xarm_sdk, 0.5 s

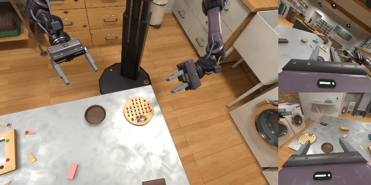R 501 -31 1046, 53 77 -35, 84 -53 11, 100. L 430 291 1069, 80 -59 11, -55 -65 52, 36. Camera 751 205 1515, -48 -3 -88, -30 94 13
right.set_servo_cartesian([501.2, -30.6, 1046.1, 163.2, -68.5, 73.5])
right.set_gripper_position(773)
left.set_servo_cartesian([430.2, 290.5, 1068.7, 78.5, -57.7, 63.5])
left.set_gripper_position(277)

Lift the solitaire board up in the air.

right.set_servo_cartesian([479.6, 78.7, 1007.9, 173.3, -58.0, 64.6])
left.set_servo_cartesian([367.0, 210.5, 1006.6, 80.4, -38.2, 70.0])
